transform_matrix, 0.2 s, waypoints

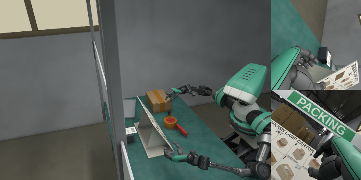R 589 -268 247, 78 21 -60, 58 15 80, 14, tips 15 26 124, 15 67 126, 7 43 74, -10 40 66, -22 39 60. L 735 146 167, 11 -99 11, -87 -4 49, 49, tips 15 -15 124, 21 -79 126, 4 -79 125, -12 -80 121, -28 -82 109. Base. Camera 1107 994 1021, -18 -88 -45, -97 22 -5
right matrix: -0.257 0.576 0.776 0.589 0.966 0.155 0.205 -0.268 -0.002 0.802 -0.597 0.247; gripper: 0.014; thumb: 0.015 0.026 0.124; index: 0.015 0.067 0.126; middle: 0.007 0.043 0.074; ring: -0.010 0.040 0.066; little: -0.022 0.039 0.060
left matrix: 0.481 -0.870 0.111 0.735 0.148 -0.045 -0.988 0.146 0.864 0.492 0.107 0.167; gripper: 0.049; thumb: 0.015 -0.015 0.124; index: 0.021 -0.079 0.126; middle: 0.004 -0.079 0.125; ring: -0.012 -0.080 0.121; little: -0.028 -0.082 0.109
base: 0.000 0.000 0.000

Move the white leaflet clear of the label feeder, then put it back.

right matrix: -0.258 0.576 0.776 0.589 0.966 0.155 0.206 -0.268 -0.001 0.803 -0.596 0.247; thumb: 0.015 0.027 0.124; middle: 0.006 0.043 0.074; little: -0.021 0.039 0.060
left matrix: 0.468 -0.880 0.084 0.741 0.121 -0.030 -0.992 0.107 0.876 0.474 0.092 0.129; gripper: 0.050; middle: 0.004 -0.079 0.126; ring: -0.012 -0.081 0.121
